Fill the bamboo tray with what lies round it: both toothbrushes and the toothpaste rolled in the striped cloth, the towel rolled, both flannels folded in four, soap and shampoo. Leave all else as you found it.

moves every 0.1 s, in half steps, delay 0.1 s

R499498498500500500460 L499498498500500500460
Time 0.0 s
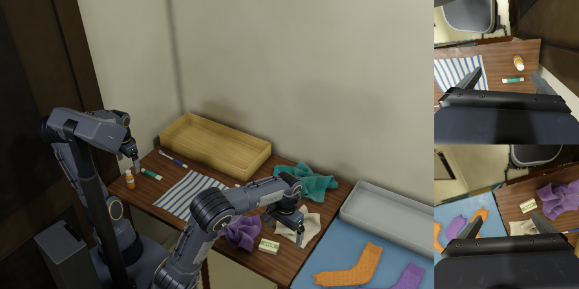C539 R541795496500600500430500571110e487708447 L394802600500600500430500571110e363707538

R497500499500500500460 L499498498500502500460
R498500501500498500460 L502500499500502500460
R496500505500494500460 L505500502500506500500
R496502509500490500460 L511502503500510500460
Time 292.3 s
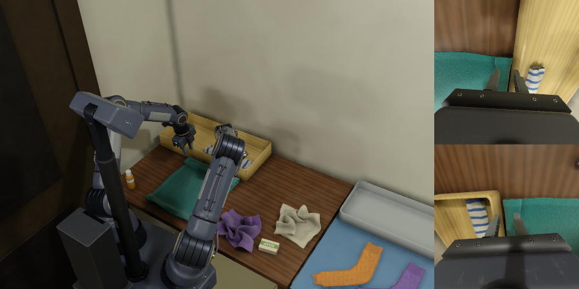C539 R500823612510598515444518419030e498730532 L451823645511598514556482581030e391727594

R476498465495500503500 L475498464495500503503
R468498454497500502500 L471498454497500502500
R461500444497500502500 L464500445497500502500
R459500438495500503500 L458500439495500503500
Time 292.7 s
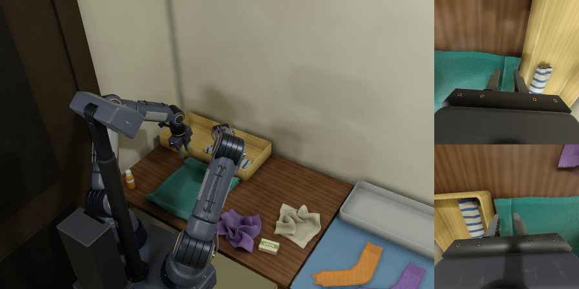C539 R495822605508599512444515419030e497727529 L446822639509599511556486582030e388724590

R455500431495500503500 L453500433495500503500
R451500429495500503500 L451500429495500503500
R450502428495500503500 L452500427
R451502429 L452500427498500504500
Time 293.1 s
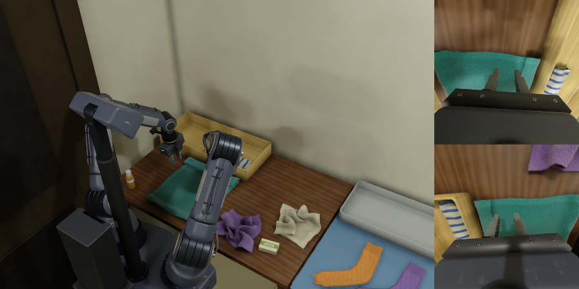C539 R486822592506599509444511418030e495721522 L437822625507599508556489582033e381718583

R453502428497500502500 L451502429498500504500
R455502431497500502500 L453502433497500502500
R457502438 L458502439
R461502444 L463502443498500501500
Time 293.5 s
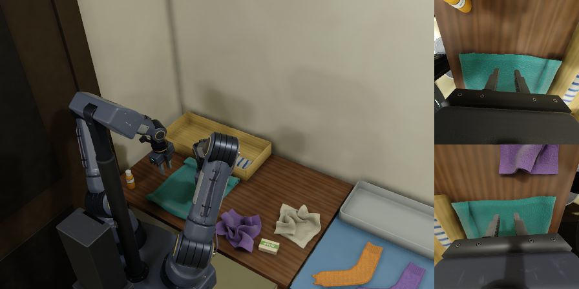C539 R476823578505600507443508418030e493716515 L427823611505600507557492582033e375713575

R467506450 L467506450498500501500
R469512451 L469512451
R468520454 L469518451500500500500
R467526452500500500500 L467524452
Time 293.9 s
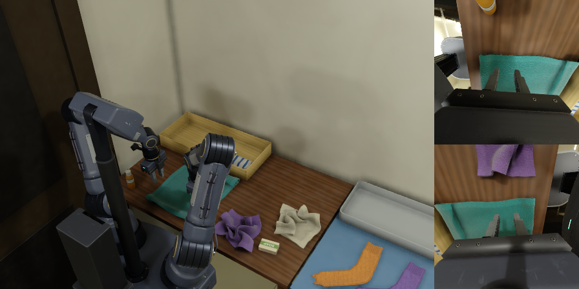C539 R469824567504600507443508418030e490712511 L420824600504600506557493582033e370710568

R470528457502500499500 L470526457502500499500
R475526461 L474526462
R481520469 L481520469
R488514479 L488514479
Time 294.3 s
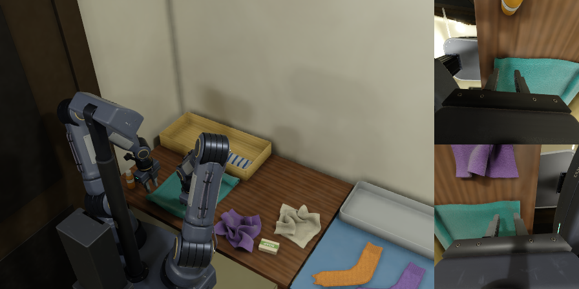C539 R463830558505600507443509418030e486711511 L414830592505600507556492582033e368710565

R493508490 L495506489
hold
hold
hold
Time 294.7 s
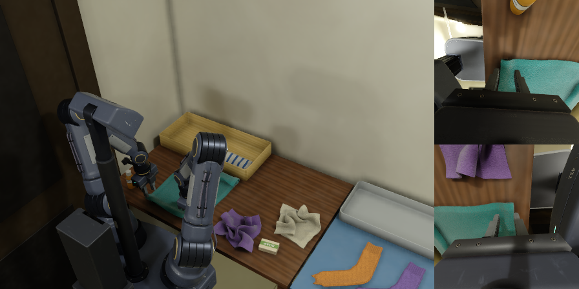C539 R461832556505600507443509418030e484711512 L413832589505600507556492582033e369710565

hold
hold
R500498500
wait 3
R501508497500500500497 L498508497500500500495
R501516494 L498518497
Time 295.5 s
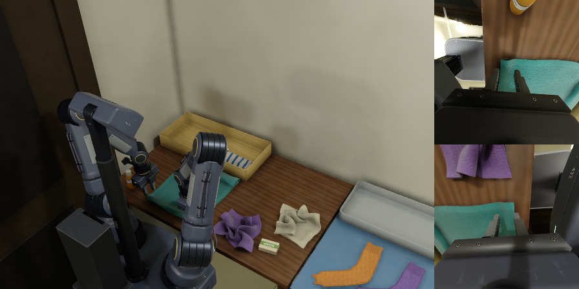C539 R461832556505600507443509418030e484711512 L413832589505600507556492582033e369710565

R500526493 L497528495
R499532491498500501500 L497530495
R499530491 L495528493
R500520493 L497522495
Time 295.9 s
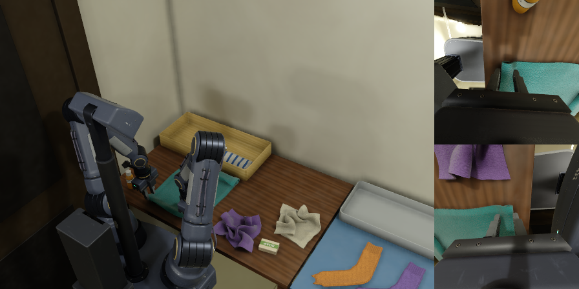C539 R461837555505600506443508418027e483713516 L412837589505600506556492582028e372711570

R499510496 L499512496
hold
hold
L499498498498500501500
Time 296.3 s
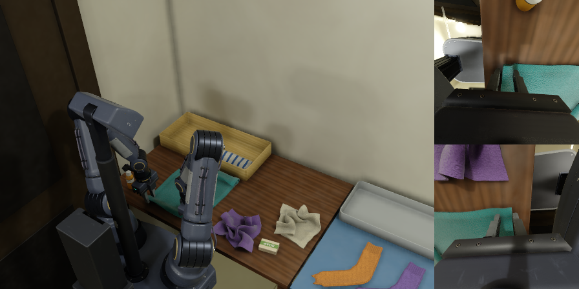C539 R461840555505600506443508418027e482714518 L412840588505600506556492582028e375712573

hold
hold
hold
R501500497
R501502497 L502500499
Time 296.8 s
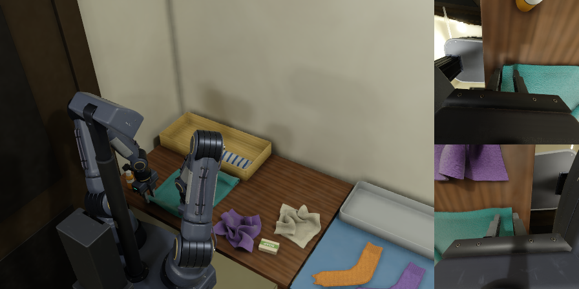C539 R461840555505600506443508418027e482714518 L412840588504600506556493582028e374712573

L502502499
R499502498
R499502498 L499502498
R501502497500500500490 L499502498503500501493
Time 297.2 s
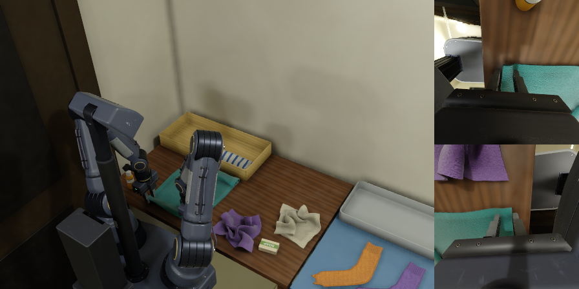C539 R461841554504600506443508418027e481714519 L412841589505600506557493582028e375713574

R502502499500500500490
R502502499500500500490 L501500497500500500500
hold
hold
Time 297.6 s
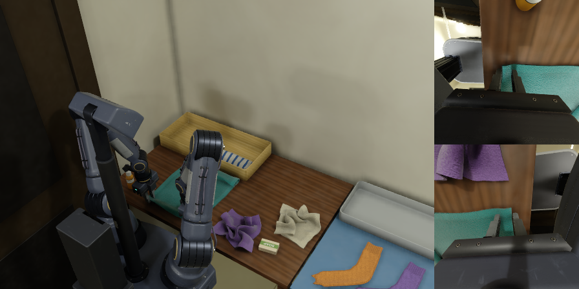C539 R461841555504600506443507418024e481715520 L412841589504600506556492582021e376713574

R501502497
L501500497
L501502497
hold
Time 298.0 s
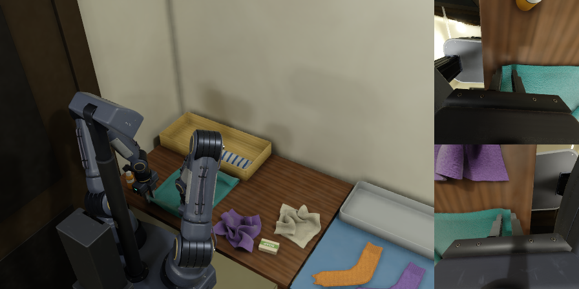C539 R461841555505600506443508418018e481715520 L412841589504600506556492582021e376713574

R499500498500500500503 L499502498
R499500498500500500494 L499502498500500500490
L499502498500500500490
R501502497 L501500497500500500490
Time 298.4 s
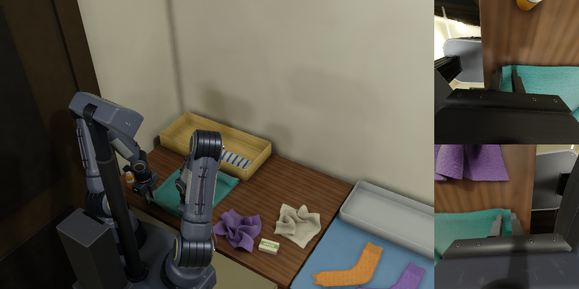C539 R461841555505600506443508418020e481715520 L412842588504600506557493582021e376713575

hold
hold
L499502498
R501502497500500500495 L500502500500500500495
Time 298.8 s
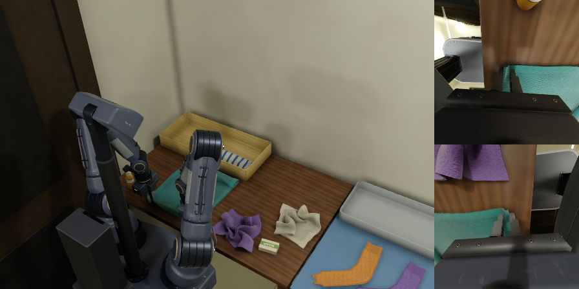C539 R461841555504600506443508418013e481715520 L412842588505600506557492582013e376713575

hold
L499500498
R501500497 L499500498500500500504
hold
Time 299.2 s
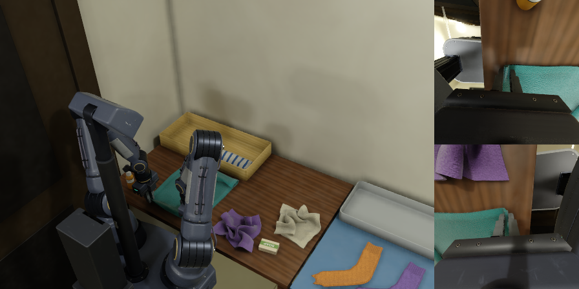C539 R461841555504600506443508418008e481715520 L412842588505600506557492582011e376713575

R501502497
L500502500501500502490
hold
L500500500
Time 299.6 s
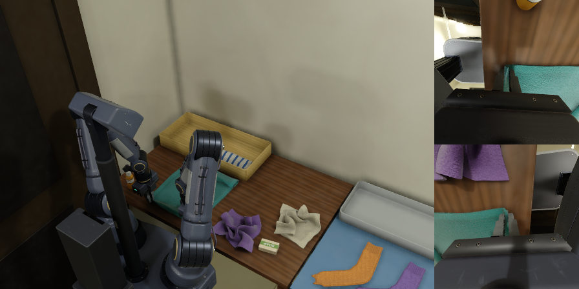C539 R461841555504600506443508418008e481715520 L412841588504600506557493582010e376713575

hold
hold
L499504498
L499502498
L499500498
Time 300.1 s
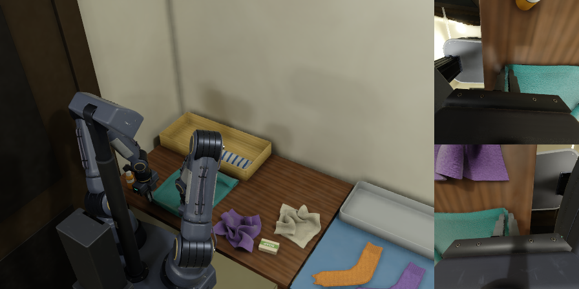C539 R461841555504600506443508418008e481715520 L412841588504600506557492582006e376713574

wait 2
R501500497
L496502498
hold
R501502497 L498502497
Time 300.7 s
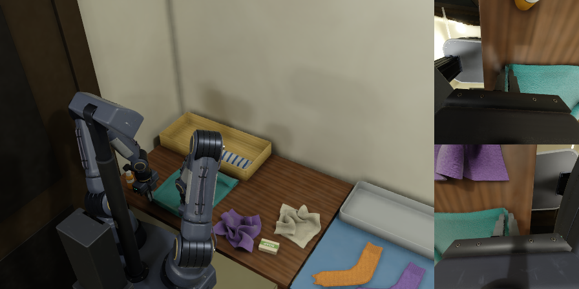C539 R461841555504600506443508418008e481715520 L412840589504600507557492582006e375712574

L498502497
hold
hold
L498502497
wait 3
L498500497
hold
L498502497
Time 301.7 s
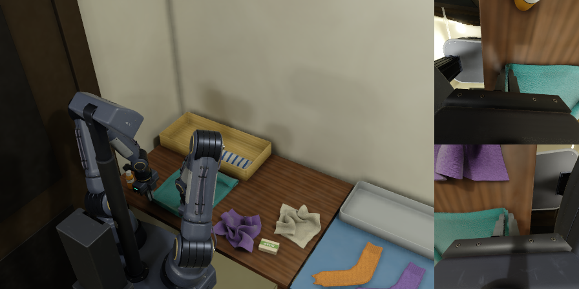C539 R461841555504600506443508418008e481715520 L412840589504600507557492582005e375712573

hold
hold
L496502498
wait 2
L498500497
hold
L498502497
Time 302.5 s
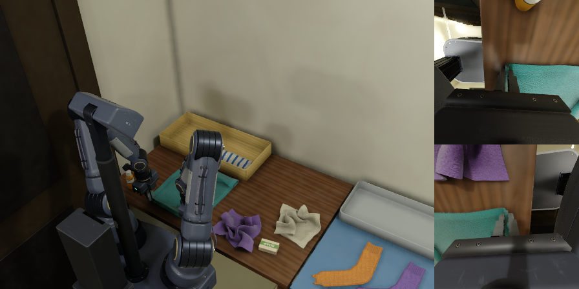C539 R461841555504600506443508418008e481715520 L412840588504600506557492582005e375712573

hold
hold
hold
hold
L499500498
hold
L499502498
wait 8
R501502497
hold
L497500499
hold
hold
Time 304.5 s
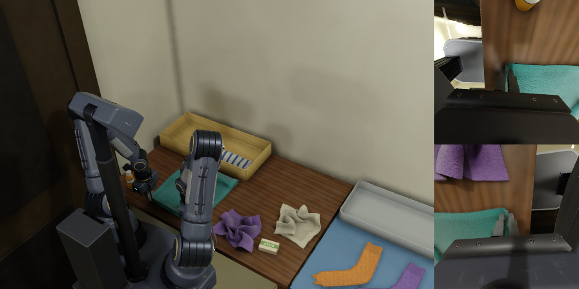C539 R461841555504600506443508418008e481715520 L412840588504600506557492582005e375712573

L498502497
hold
hold
hold
R499488496 L499488498
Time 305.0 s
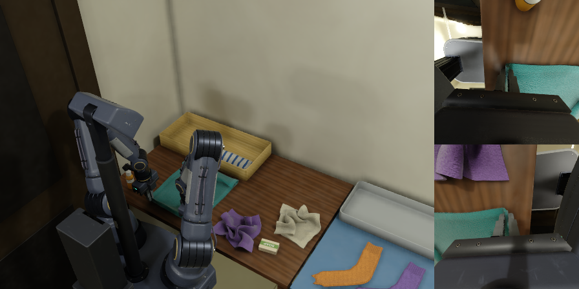C539 R461841555504600506443508418008e481715520 L412840588504600506557492582005e375712573

R499472496498500501500 L499470498
R499446496 L496446498498500501500
R501426494498500501500 L498426497
R500410493497500502500 L497410495497500502500
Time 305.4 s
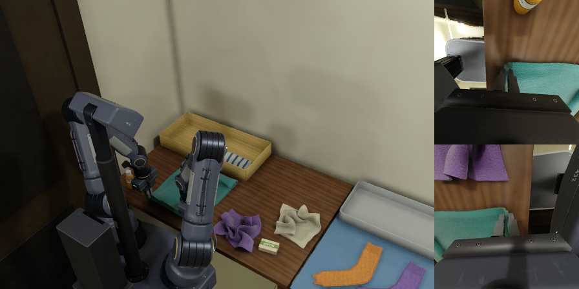C539 R461836554504600506443507418008e484713515 L411834588504600506557493582005e370710567

R498404494 L498404494497500502500
R498402494497500502500 L498400494497500502500
R498402494497500502500 L497402495497500502500
R497402492497500502500 L495402493497500502500
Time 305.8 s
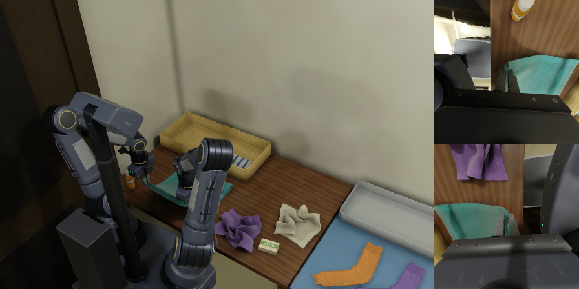C539 R460816554502600504443505418008e489708499 L411815588503600504557495582005e360707550

R496402491497500502500 L494402492497500502500
R495398489 L493398490
R494394487496500501500 L493394490497500502500
R492400488 L492400488
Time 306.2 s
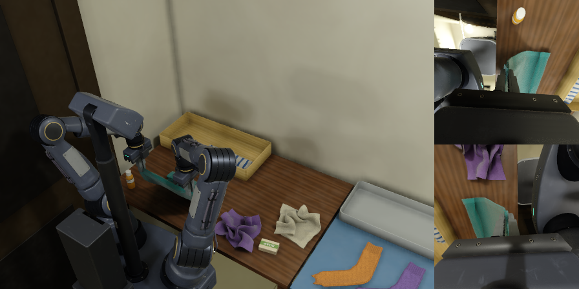C539 R460795552501600502443502418008e490706486 L410794586502600502557497582005e353708538

R493412490 L493412490497500502500
R494430492498500501500 L494430492
R498454494 L497454495
R504482502 L502480503
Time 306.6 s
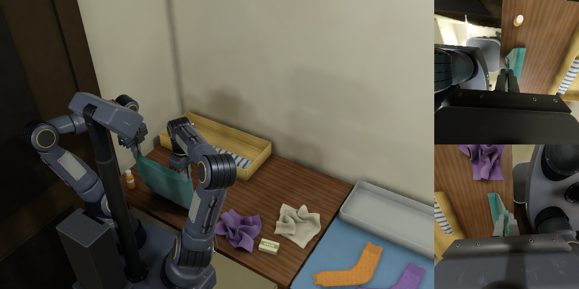C539 R458777550500600500443500418008e490705480 L409775584501600500557499582005e350710533

R510500510 L508500512
R516514520502500499500 L514514520502498499500
R519522528503500498500 L519522528503498498500
R523526533503500498500 L523526533503500498500
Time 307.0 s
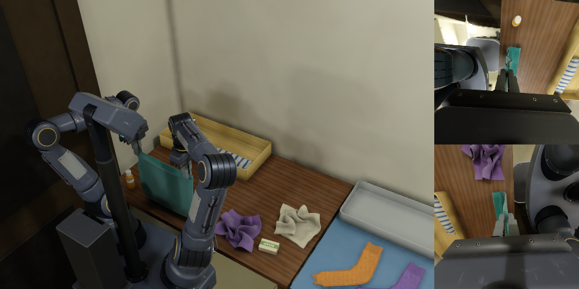C539 R460776552500600501443500418008e490706481 L410774586501600500557499582005e351709535

R527528535503500498500 L525528536504500499500
R529534538505500497500 L527534539506500498500
R531542542505500497500 L530540543505500497500
R535550547505500497500 L533548548505500497500
